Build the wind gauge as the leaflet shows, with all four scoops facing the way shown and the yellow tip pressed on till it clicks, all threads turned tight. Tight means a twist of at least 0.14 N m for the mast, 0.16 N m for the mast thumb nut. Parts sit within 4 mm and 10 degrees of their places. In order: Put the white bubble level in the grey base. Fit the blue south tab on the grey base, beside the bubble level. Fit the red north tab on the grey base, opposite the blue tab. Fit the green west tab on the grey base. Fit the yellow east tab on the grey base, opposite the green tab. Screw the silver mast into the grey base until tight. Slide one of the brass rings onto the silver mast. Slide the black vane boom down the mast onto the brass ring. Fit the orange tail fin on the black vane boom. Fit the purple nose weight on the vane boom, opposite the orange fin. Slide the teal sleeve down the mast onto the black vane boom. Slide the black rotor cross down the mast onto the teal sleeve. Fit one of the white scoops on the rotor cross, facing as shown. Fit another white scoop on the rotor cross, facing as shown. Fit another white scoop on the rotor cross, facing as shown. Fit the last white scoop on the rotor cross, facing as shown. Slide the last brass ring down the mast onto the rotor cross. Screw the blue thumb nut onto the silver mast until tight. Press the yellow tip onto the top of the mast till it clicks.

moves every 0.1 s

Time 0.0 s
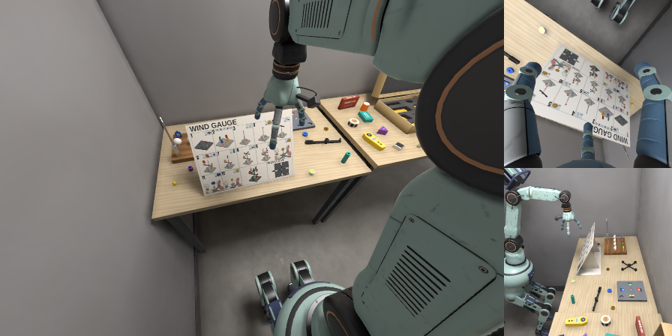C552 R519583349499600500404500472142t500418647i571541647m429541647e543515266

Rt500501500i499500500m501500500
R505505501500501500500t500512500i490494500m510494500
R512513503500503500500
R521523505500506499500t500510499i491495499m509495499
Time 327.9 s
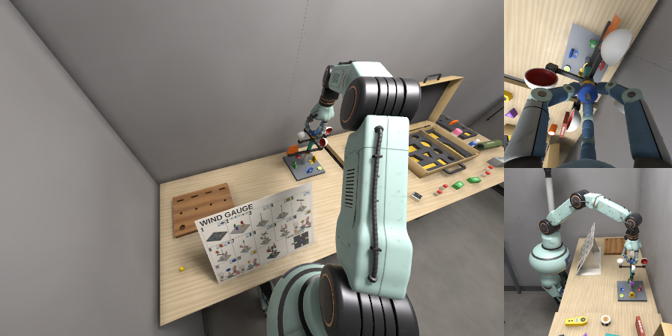C552 R575633404500600501481499598026t500479646i518511646m482511646e560550321

R500500500500558500500
R500500500500558501500
R500500500501557501500
R499500500501558500500i486490492m515490492
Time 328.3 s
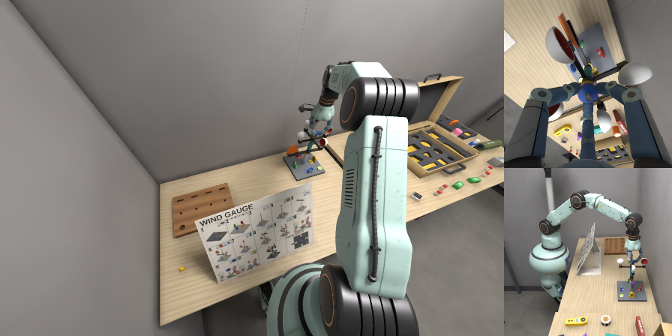C552 R575633404500600501571499570026t500479646i518511647m482511646e560550321

R499500500501557500500
R499500500501558500500
R500500500501557501500
R500500500501557501500
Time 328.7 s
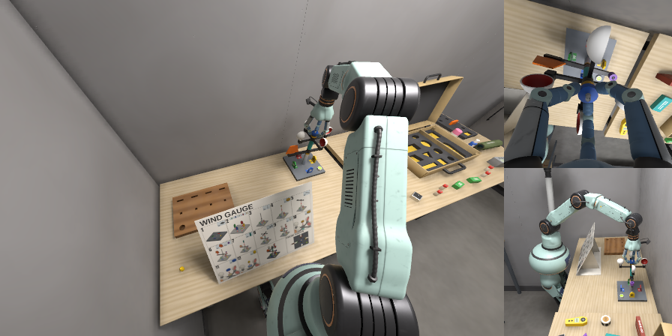C552 R575633404500600501600500491026t500479646i518511647m482511646e560550321

R499500500501558500500
R499500500500558500500
R500500500500557501500
R500500500501556500500
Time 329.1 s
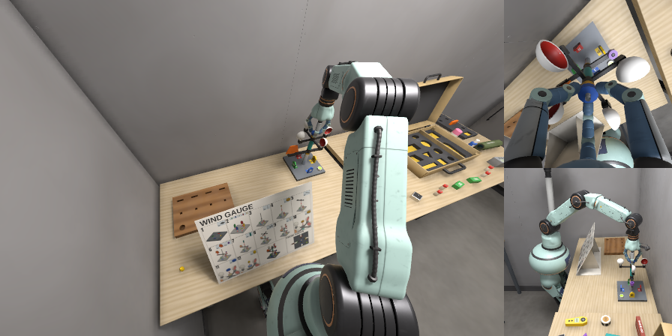C552 R575633404500600501557501418026t500479646i519511647m482511646e560550321

R500500500501549500500
R499500500500539500500
R500500500500523500500
hold
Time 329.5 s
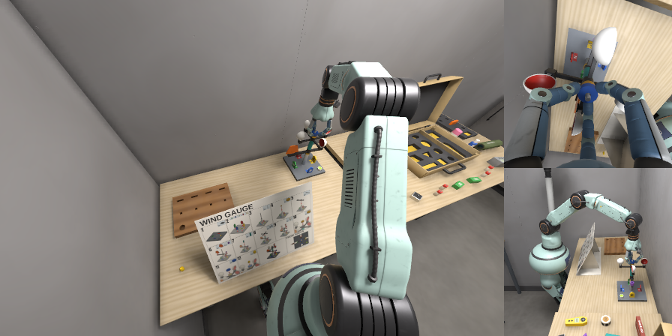C552 R575633404501600501505501400026t500479646i519511646m482510646e560550321

hold
hold
R500500500500497500500t500509496i489492494m511492494
R500500500500492500500t500504498i496497498m504497498
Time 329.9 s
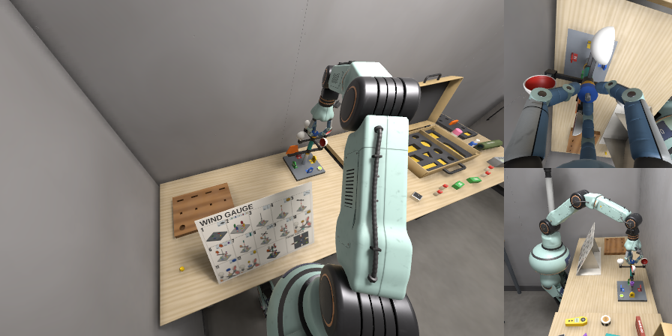C552 R575633404501600501504501400026t500478646i519511646m482510646e560550321

R500500500500480500500t500499500i501500500m499501500
R500500500499467500500t500497500i503501500m498502500
R500500500499455499500t500496500i504502500m497503500
R500500501500449499500i503501500m498502500
